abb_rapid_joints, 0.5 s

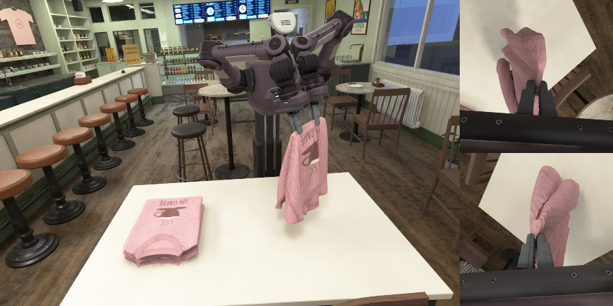R joints 126 32 -113 85 -71 29 24, 583 -131 431, 19 22 -96, -82 -50 -27, 3. L joints 140 -4 -122 85 -64 36 117, 525 -35 432, 27 7 -96, 82 51 27, 7. Torso joints 832. Base. Camera 1370 -519 752, -89 16 -42, 21 98 -7
T_ROB_R: MoveAbsJ [125.8,31.7,-112.8,85.0,-71.5,29.2,24.3], vmax, fine, tool0;
T_ROB_R: g_MoveTo 3.4;
T_ROB_L: MoveAbsJ [139.7,-3.9,-121.6,84.8,-64.0,36.2,117.1], vmax, fine, tool0;
T_ROB_L: g_MoveTo 6.7;
Set_torso [831.7];
Set_base [0.0,0.0,0.0];

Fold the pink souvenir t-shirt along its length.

T_ROB_R: MoveAbsJ [126.3,33.7,-109.7,91.7,-68.9,18.0,45.6], vmax, fine, tool0;
T_ROB_R: g_MoveTo 0.7;
T_ROB_L: MoveAbsJ [141.7,0.6,-126.0,87.8,-56.6,29.7,100.8], vmax, fine, tool0;
T_ROB_L: g_MoveTo 4.7;
